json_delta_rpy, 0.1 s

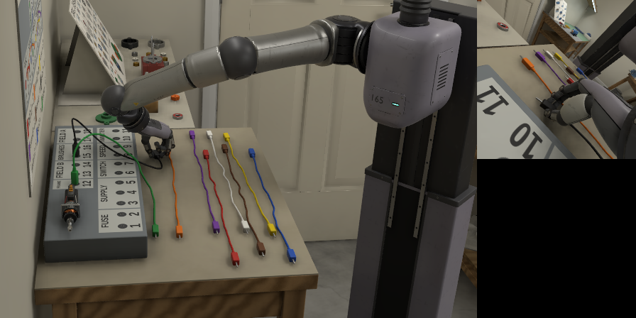R 350 -472 893, -17 -18 -97, -85 53 5, 9, tips 12 27 104, 20 48 105, 5 49 105, -8 34 55. Base. Camera 1588 753 1700, -71 -56 -42, -64 77 5

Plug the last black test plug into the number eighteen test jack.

{"arm": {"grip": 0.00, "middle": {"middle_x": 0.5, "middle_y": -1.3, "middle_z": -0.6}, "ring": {"ring_x": 0.0, "ring_y": 0.0, "ring_z": -1.3}}}
